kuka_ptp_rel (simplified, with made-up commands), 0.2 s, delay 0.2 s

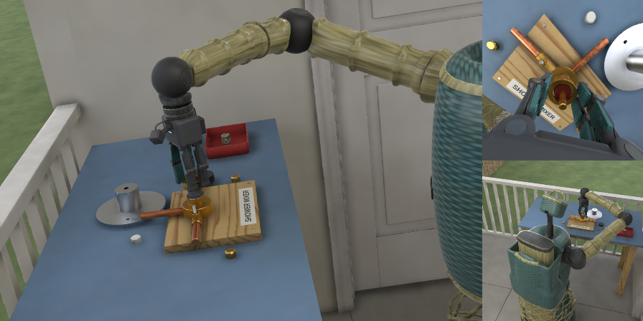R joints 107 24 87 97 106 92 -154, 710 52 110, 0 0 -100, 73 -68 0, 46. Torso joints 440. Base. Camera 163 1272 702, 30 -87 -39, -95 -27 -15

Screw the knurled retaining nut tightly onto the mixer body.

PTP_REL {A1 -0.27, A2 0.07, A3 -0.23, A4 0.24, A5 -0.28, A6 -0.34, A7 0.09}
GRIP(37.0)
